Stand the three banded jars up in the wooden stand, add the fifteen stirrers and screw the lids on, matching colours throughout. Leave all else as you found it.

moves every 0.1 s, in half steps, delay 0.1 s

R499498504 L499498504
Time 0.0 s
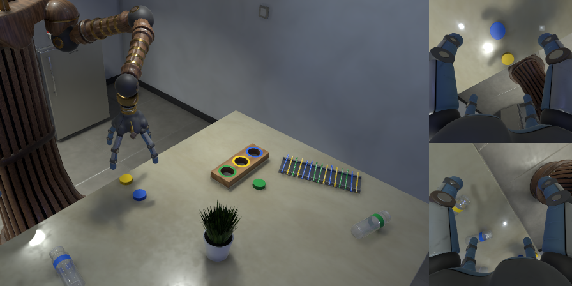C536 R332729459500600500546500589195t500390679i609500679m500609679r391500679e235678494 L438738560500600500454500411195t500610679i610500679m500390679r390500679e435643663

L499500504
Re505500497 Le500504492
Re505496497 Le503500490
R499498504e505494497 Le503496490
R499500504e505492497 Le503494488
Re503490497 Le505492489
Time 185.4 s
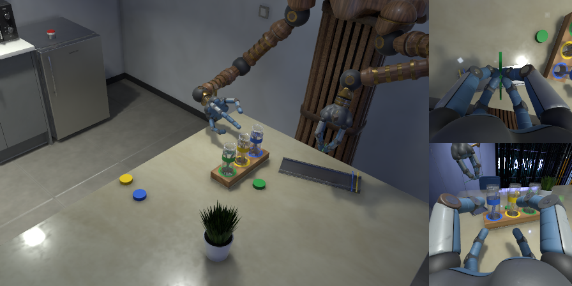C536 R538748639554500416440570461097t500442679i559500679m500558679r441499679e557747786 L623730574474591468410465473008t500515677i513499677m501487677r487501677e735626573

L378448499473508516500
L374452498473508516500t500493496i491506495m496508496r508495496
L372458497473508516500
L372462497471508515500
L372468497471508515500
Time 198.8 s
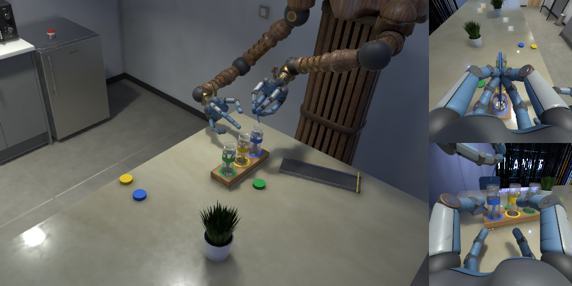C536 R538748639554500416440570461097t500442679i559500679m500558679r441499679e557747786 L561713606443541429427435522007t500514677i514499677m501487677r487501677e655635582

L498512493
L500526494498500501500t501493496m493508496
L502540499
L509548506
L515548512t501495497i493504496m496507496r506496496
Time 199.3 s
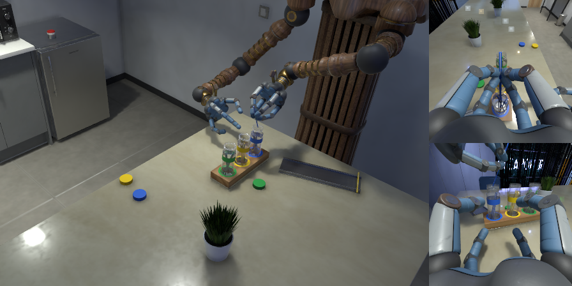C536 R538748639554500416440570461097t500442679i559500679m500558679r441499679e557747786 L560721605442540428427435523007t500514677i514499677m501486677r487501677e653641582

L515538514t500498499i498502499m498502499r502498499
L512524509t500501500i501500500m500499500r499500500
L507510504t500502500i501501500m500499500r499500500
Lt500502500i502501500m499498500r498499500
Lt500502500i502501500m499498500r497499500
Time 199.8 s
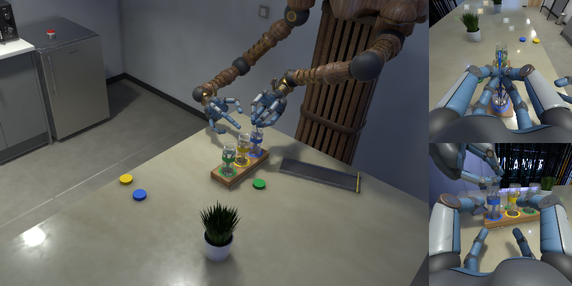C536 R538748639554500416440570461097t500442679i559500679m500558679r441499679e557747786 L562727607442539428427435523011t500516677i516499677m502485678r485502677e651646582

L504498501t500504500i504501500m499495500r495499500
hold
Lt500503500
Lt500502501i502500501m499497501r497500501
Lt500502501i503500501
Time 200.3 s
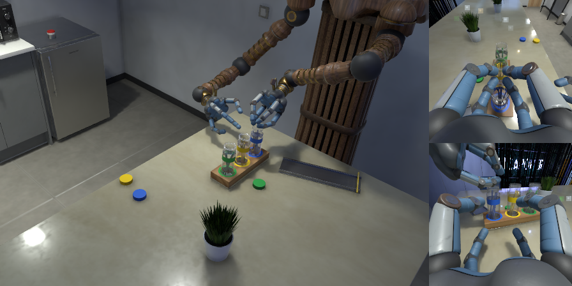C536 R538748639554500416440570461097t500442679i559500679m500558679r441499679e557747786 L562727607442540429427435523020t500520677i520499677m501480678r481501677e651646582

Lt500502501m499498501r497499501
Li502501501r498499501
hold
Lt500503500i503500500m500497500r497500500
Li502500500r497500500
Li502500500
hold
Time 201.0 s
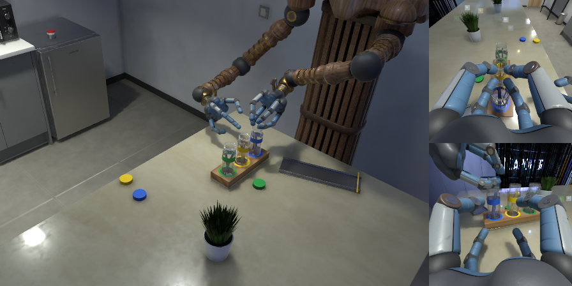C536 R538748639554500416440570461097t500442679i559500679m500558679r441499679e557747786 L562727607442540429427435523030t500525679i524500679m500476679r475500678e651646582

hold
L508492500
L513486497502500499500t500498500i498500500m500502500r502500500
L525486482507500496500t500496500i496500500m500504500r504500500
L540490465514498495500t500496500i496500500
L559498441520496493500t500499499i498500499m500502499r501500499
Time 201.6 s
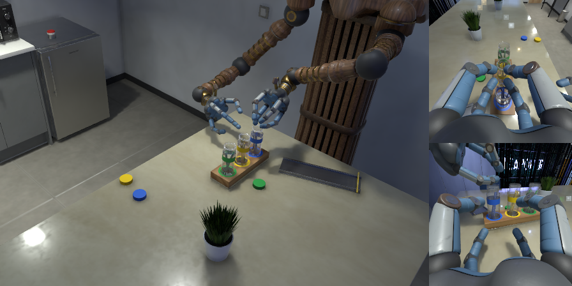C536 R538748639554499416440570461097t500442679i559500679m500558679r441499679e557747786 L567725604444545430426436519023t500522679i522500679m500478679r478500678e659642578

L572508422526496488500t500496498i493500497m500507497r506500497
L586518417528496487500t500499500i499500500m500501500r501500500
L596524420530496487500t500497499i495500498m500504498r504500498
L600526425531494485500t500495498i492500496m500507496r507500497
L607528433531494485500t500493497i489500495m500510495r510500495
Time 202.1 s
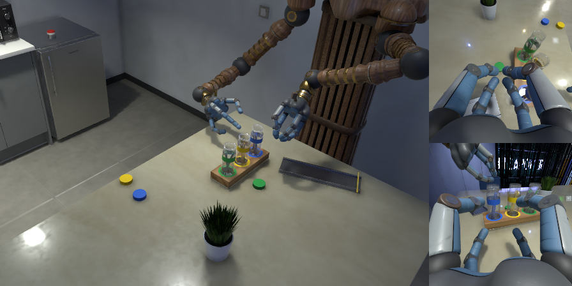C536 R538748639554500416440570461097t500442679i559500679m500558679r441499679e557747786 L590731583454568443418443499014t500518677i515500676m500484676r483500676e696633569

L610530442531492485500
L613532449529492485500t500505503i508500504m500492504r493500504
L615534456529492483500m500491505r492500505e607474516
L616536460529492483500e609496516
L616538469529492483500t500502501i504500502e592498520
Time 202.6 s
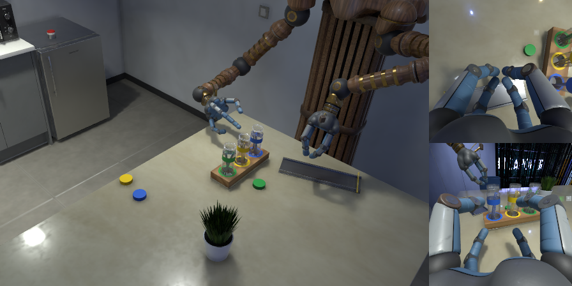C536 R538748639554500416440570461097t500442679i559500679m500558679r441499679e557747786 L625743569470588464411461477020t500520679i519500678m500480679r480500678e730627572

L618542475527490482500e575492522
L618546486528490480500e578518518
L615548495528490480500e570526516
L614552505528490480500
L609554512526490480500
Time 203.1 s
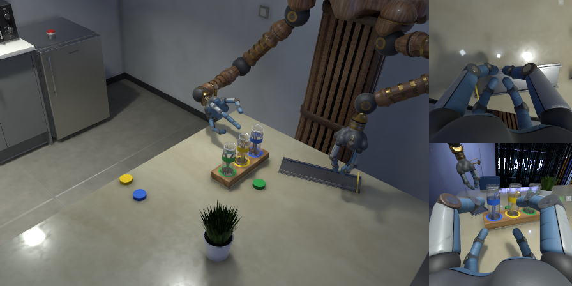C536 R538748639554500416440570461097t500442679i559500679m500558679r441499679e557747786 L654755567487598484409482463021t500520679i520500679m500480679r480500679e751629578

L595552517524492481500
L579544521519492484500
L555532519513494489500
L533520515508496492500
L516508508
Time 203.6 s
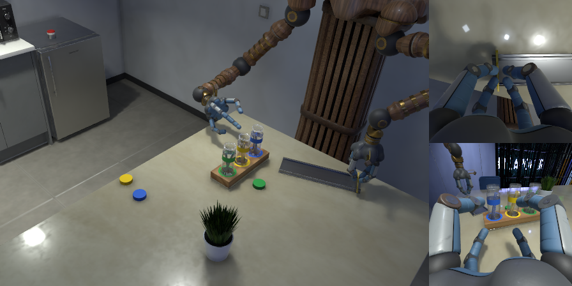C536 R538748639554500416440570461097t500442679i559500679m500558679r441499679e557747786 L674766572499600500410499456021t500520679i520500679m500480679r480500679e757633580

L505500503
hold
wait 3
L499498504
hold
hold
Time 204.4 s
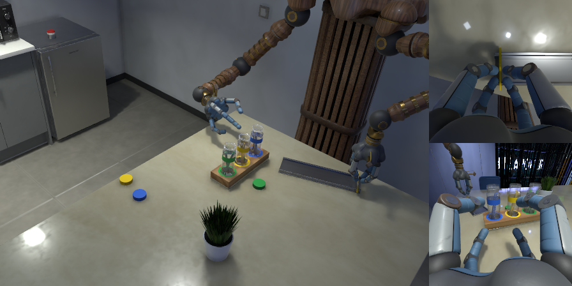C536 R538748639554500416440570461097t500442679i559500679m500558679r441499679e557747786 L674766572500600500410500456021t500520679i520500679m500480679r480500679e757633579

hold
L501512502e489508493
L504526501
L504530501
L501528502
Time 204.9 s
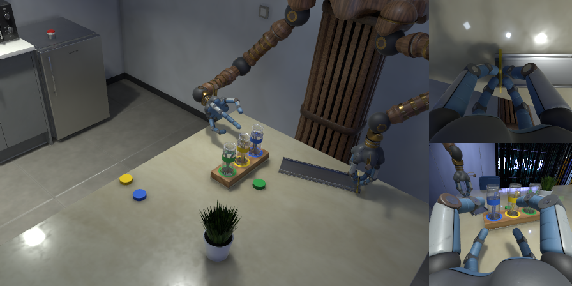C536 R538748639554500416440570461097t500442679i559500679m500558679r441499679e557747786 L674771572500600500410500455021t500520679i520500679m500480679r480500679e756636578

L501520502500500500500
L501512504t500497500i497500500m500503500r502500500
L501508504t500495500i495500500m500505500r505500500
L499506502t500495500m500505500
L499504502t500498499i496500498m500504498r503500498
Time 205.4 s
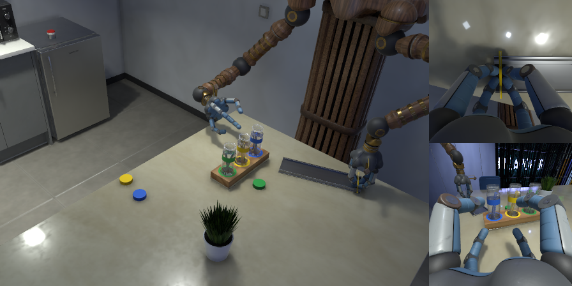C536 R538748639554500416440570461097t500442679i559500679m500558679r441499679e557747786 L674775572500600500410500455014t500516679i517500679m499482679r483500679e756639578

L499504502t500495497i492500495m501509495r507500496
Lt500492495i488500493m500513493r511500494
Li489501494r511499494
Lm498508495
L502492501i490503495r508497496
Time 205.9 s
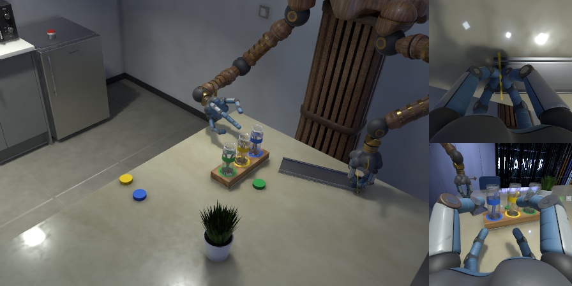C536 R538748639554500416440570461097t500442679i559500679m500558679r441499679e557747786 L674775572500600500410500456007t500514677i514498677m501487677r487502676e756640577

L498480499i490504495m497508496r507496496
L486458490495500503500
L472440482490502508500e494458507
L453424473485506510500
L432414468482508514500t500494497i490506495
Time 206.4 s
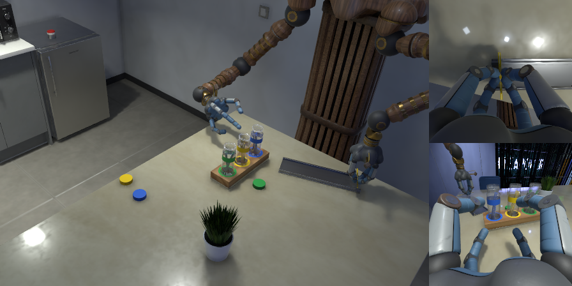C536 R538748639554500416440570461097t500442679i559500679m500558679r441499679e557747786 L666760566494599491410491458007t500514677i514498677m501487677r487502677e755631579

L416414467479510517500
L404420473477510517500
L393428482475508516500t500493496i490506494m496508495r507495496e450478485
L387432489475508518500
L383438496475510518500
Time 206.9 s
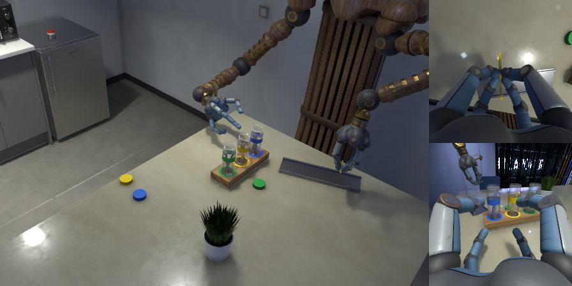C536 R538748639554500416440570461097t500442679i559500679m500558679r441499679e557747786 L640741560479594473409471469007t500514677i513499677m501487677r487502677e745623577

L382444502475508516500
L380448508475508516500i490508494m495508496r508494496
L379452513473508516500
L378456517473508516500
L376460523473508516500
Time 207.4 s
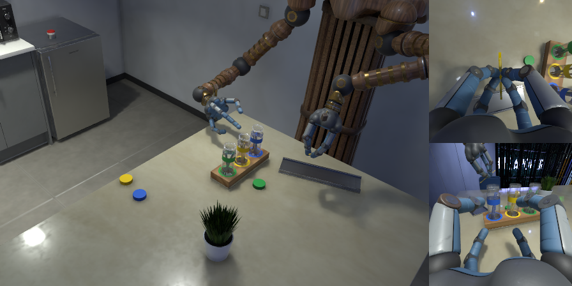C536 R538748639554500416440570461097t500442679i559500679m500558679r441499679e557747786 L602726561462580453414451487007t500514677i513499677m501487677r487502677e724626571

L377462528471508515500
L377466534471506515500
L378470540471506515500
L380472547472506513500
L386474557472506513500m494508495r508493495
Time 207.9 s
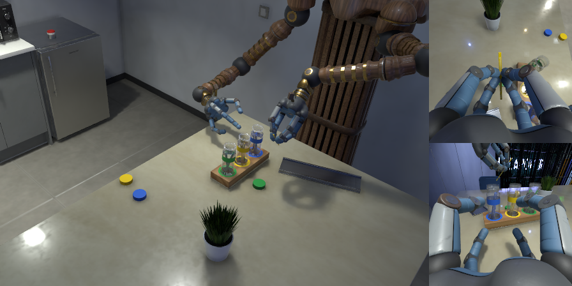C536 R538748639554500416440570461097t500442679i559500679m500558679r441499679e557747786 L567717571450560438420440506007t500514677i513499677m501487677r487502677e692633570

L393478567472506513500
L409484571474506512500
L429488566477504510500
L453492552483502508500e424514528
L476494535490502506500
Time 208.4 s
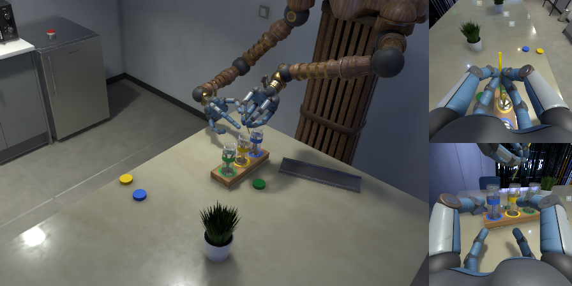C536 R538748639554500416440570461097t500442679i559500679m500558679r441499679e557747786 L547713586443543430426436521007t500514677i513499677m500487677r487501677e662638577

L493498517
L503500505498500501500
hold
Lt501493496m493508496r508492496
L502498501
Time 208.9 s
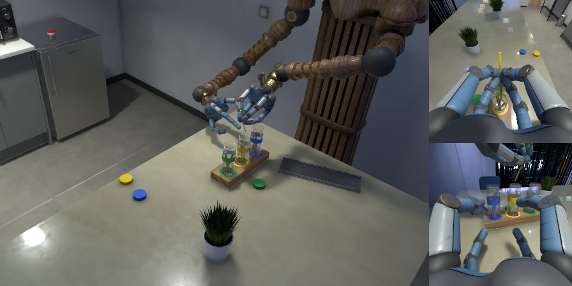C536 R538748639554500416440570461097t500442679i559500679m500558679r441499679e557747786 L546713588442541429427435522008t500514677i513499677m500486677r486501677e659639579

hold
L504498499
hold
hold
L504498499
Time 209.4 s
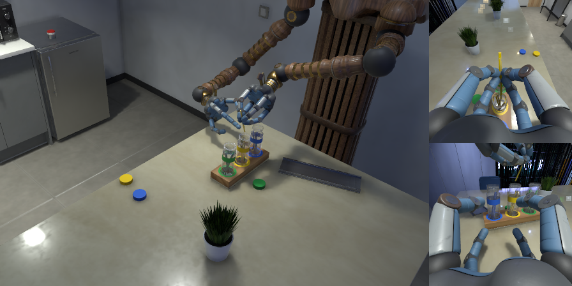C536 R538748639554500416440570461097t500442679i559500679m500558679r441499679e557747786 L546713588442541429427435522008t500514677i513499677m500486678r486501677e660639579

hold
hold
L501504496
L498512491499502498500
L500526494
L502538499499500498500
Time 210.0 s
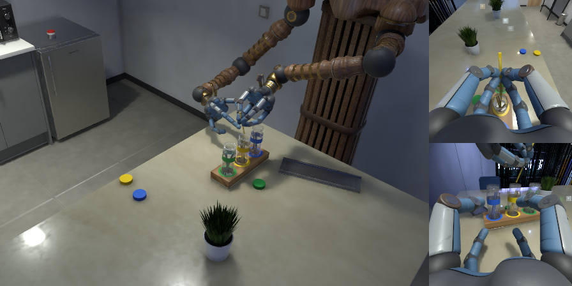C536 R538748639554500416440570461097t500442679i559500679m500558679r441499679e557747786 L545716587442541429426437523008t500514677i513499677m500486678r486501677e659641579

L511548507
L515546514t501495497i493504496m496506496r506496496
L515538514t500498499i498502499m498502499r502498499
L510522511t500501500i501500500m500499500r499500500
L507510506t500502500i501501500m500499500r499500500
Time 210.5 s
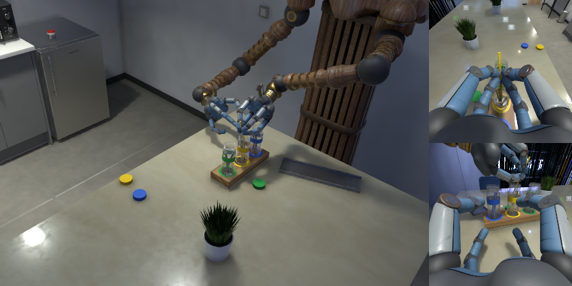C536 R538748639554500416440570461097t500442679i559500679m500558679r441499679e557747786 L547727589443541429426437524009t500515678i514498678m501485678r486502677e657648579

L506502502t500502500i502501500m499498500r498499500
Lt500502500i502501500m499497500r497499500
Lt500505500i506501500m499494500r494499500
Lt500506501i506501501m499494501r494499501
Li505501501
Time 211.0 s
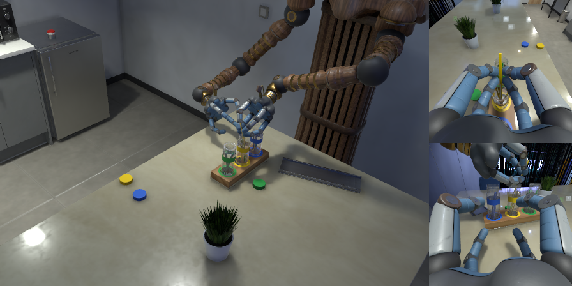C536 R538748639554500416440570461097t500442679i559500679m500558679r441499679e557747786 L547727589443541429426437523022t500521678i521499678m500479678r480501678e657648579

Lr497499501
hold
hold
Li501500500
hold
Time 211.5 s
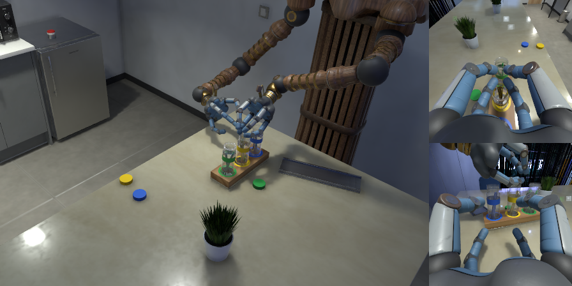C536 R538748639554500416440570461097t500442679i559500679m500558679r441499679e557747786 L547727589443541429426437523025t500523679i522500679m500478679r478500678e657648579

hold
R510482501503500503500t500505500i495500500m500494500r506501500 L508488502
R518462501509500506500t500511500i489500500m500488500r511501500 L515476504502502499500t500503500i503500500m500496500r497500500
R531434502515500514500t500512500i488500500m500488500r512500500e450450532 L533454500505500495500t500509500i509500500m500491500r491500500
R546410498522500520500t500506500i493500500m500498500r506500500e427428534 L552436493508500492500t500514500i514500500m500486500r486500500
R559390489527498524500t500505499i492500498m500491498r509500498e423430509 L571416482515500490500t500516500i517500500m500483500r483500500
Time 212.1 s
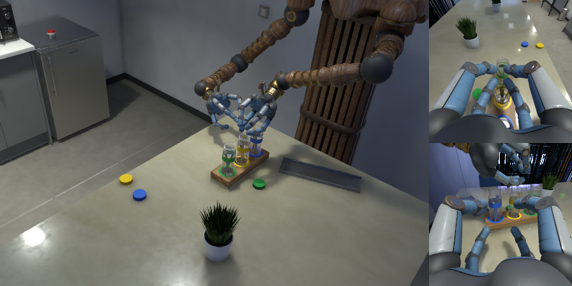C536 R543736639553514417434568469075t500453679i548500679m500548679r452500679e548737793 L553718589444546431424439522041t500531679i530500678m500470678r470500678e664640577

R568382477528498526500t500502500i499500500m500497500r502500500e430448467 L584408472518500486500t500517500i518500501m500481501r482500501
R568392462528498526500t500503499i497500499m500496499r504500499e434460429 L585408467519500484500t500517500i519500501m500481501r481500501
R565410451527498524500t500510497i487500496m500487496r513500496e423444409 L579414467519500484500t500517500i518500500m500482500r482500500
R560430437525498521500t500501500i499500500m500498500r502500500 L574416470518500486500e613452495
R557446424524498521500t500506499i492500498m500490497r509500498 L574418472518500486500r493500500e616506483
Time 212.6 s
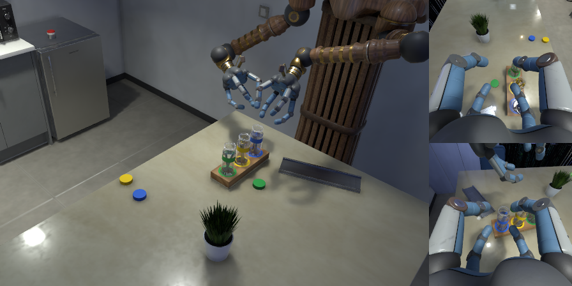C536 R559712630549545425420558483058t500461677i539500676m500538677r462500676e525718775 L573697582450562439417446513090t500556679i554500679m500446679r446500679e694618574

R558460414524498521500t500495502i506500503m500506502r493500503 L577418468519498484500e609516485
R556480407525498521500r494500502 L580416465519498484500e598520491
R553498402525498523500 L579416467518500486500e587512498
R544522398527496524500 L574422470518500488500e577494508
R536544394529496524500 L569426473516498488500
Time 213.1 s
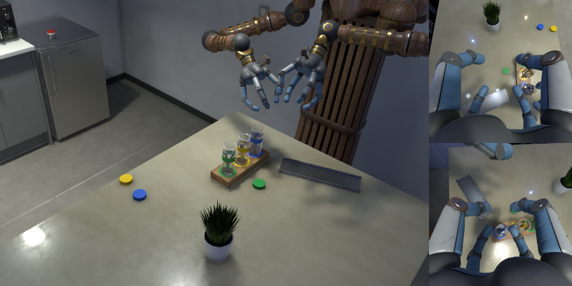C536 R573707605539571441410543493066t500456679i543500679m500543678r457500679e512687735 L593676575460577451410456505098t500559679i559500679m500442679r441500679e721620573

R523566396529496524500 L555440481513498489500
R511584404531496525500 L534458488508500492500
R500600415533496525500e560464361 L516478494505500495500
R491614425533494525500e570474369 L504490499
R481622439533494525500e579492380
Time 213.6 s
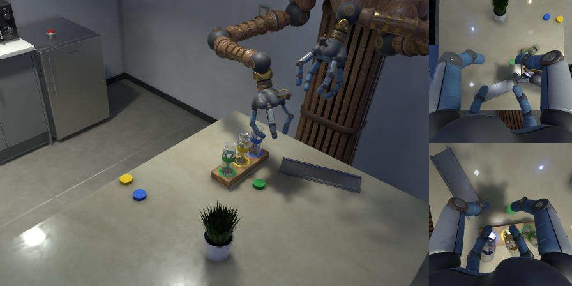C536 R576733576521593470402521498067t500456679i544500679m500543678r456500679e525675695 L604665570465584459407462501098t500559679i559500679m500442679r441500679e729617575

R475626452533494525500e589506389
R472620464529496524500e592514400
R472610474525496521500e593520413
R474586487520496518500e579520434 L500498506
R480558497513498512500e559516456
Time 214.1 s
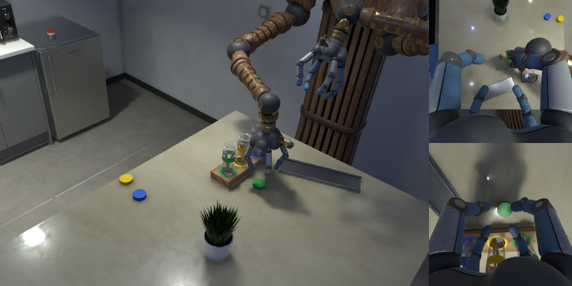C536 R571760566504600495400504496067t500456679i544500679m500543678r456500679e548677671 L604665570466584458407463501098t500559679i559500679m500442679r441500679e729617575

R487532503507500506500
R492514506
hold
hold
hold
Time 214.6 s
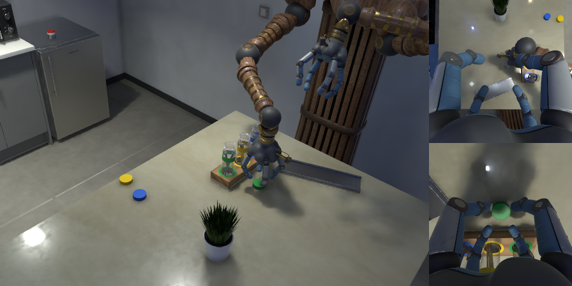C536 R568766565501600500400501496067t500456679i544500679m500543678r456500679e552679668 L604665570466584458407463501098t500559679i559500679m500442679r441500679e729616575

hold
hold
L498498506
hold
hold
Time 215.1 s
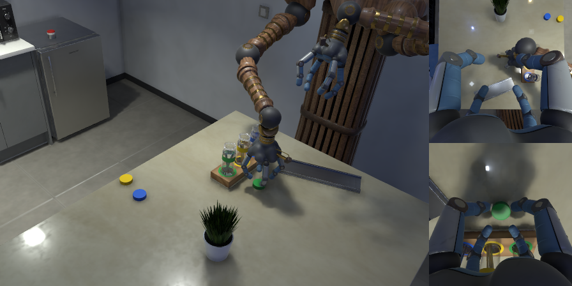C536 R568766565500600500400500496067t500456679i544500679m500543678r456500679e552679668 L604665570466584458407462501098t500559679i559500679m500442679r441500679e729617575

hold
L501498504
R501500504
R499510504
R499522504
R499534504499498502500
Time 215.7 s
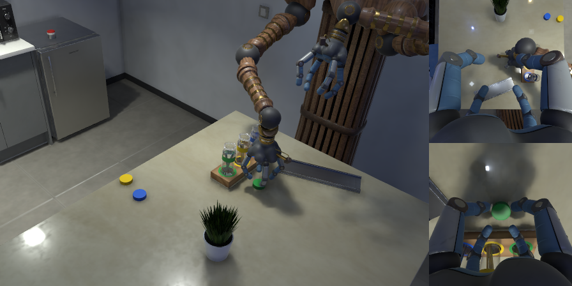C536 R568768566500600500400500496067t500456679i544500679m500543678r456500679e552680668 L604665570466584458407462501098t500559679i559500679m500442679r441500679e729617575

R499538502
R499530504
R501518504
hold
R501500504
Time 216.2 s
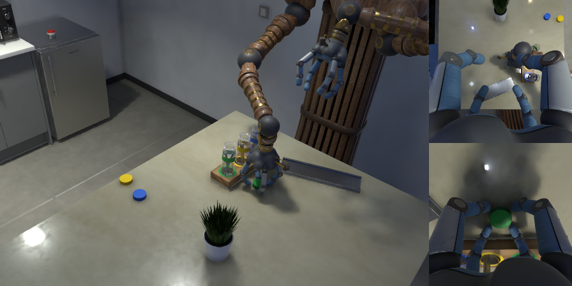C536 R568776565500600500400500495067t500456679i543500679m500543678r456500679e554684668 L604665570466584458407462501098t500559679i559500679m500442679r441500679e729617575

hold
Rt500503500i497500500m500497500r504500500
Rt500509500i491500500m500492500r509500500
Rt500512500i488500500m500489500r512500500
Rt500512500i488500500m500489500r512500500
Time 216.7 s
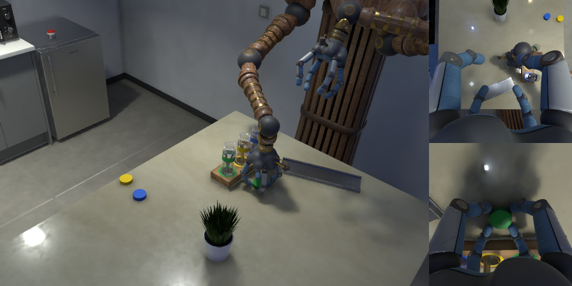C536 R568776565500600500400500495053t500464679i537500679m500537679r463500679e554684668 L604665570466584458407462501098t500559679i559500679m500442679r441500679e729617575

Rt500502499i497500499m500498499r503500499
Rt500509495i486500493m500485493r515500493
Rt500518490i474500485m500473485r527500485
Rt500523488i468500482m500467482r532500482
hold
